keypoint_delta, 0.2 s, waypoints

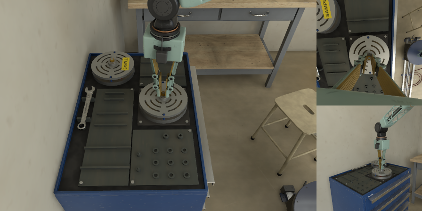R 20 678 687, 0 100 0, 98 0 -18, 17. Camera 763, 0 74 67, 100 0 0

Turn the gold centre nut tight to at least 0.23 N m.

R500500499508500501491500503
